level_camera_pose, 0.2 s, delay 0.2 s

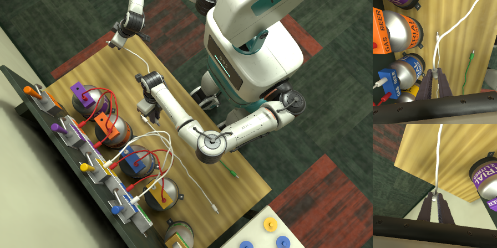R -326 1134 642, -51 84 15, -39 -7 -92, 15. L -133 1145 298, -7 97 -24, 66 22 72, 15. Base. Camera 1354, 0 97 23, 100 0 0
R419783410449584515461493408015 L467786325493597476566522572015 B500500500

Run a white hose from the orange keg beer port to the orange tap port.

R416765403452588502488496401000 L456773325470594485550528582000
